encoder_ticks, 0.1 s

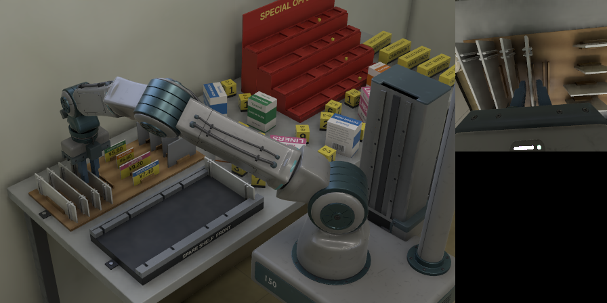R joints 53 61 -41 69 40 63 -6, 237 -622 40, 0 -1 -100, -100 1 0, 20. Torso joints 544. Base. Camera 965 611 1115, -57 -58 -58, -72 70 0
2653,2747,1581,2831,2506,2765,1982,20,544,0,0,2048

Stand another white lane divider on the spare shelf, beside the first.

2653,2747,1581,2831,2506,2765,1982,0,544,0,0,2048
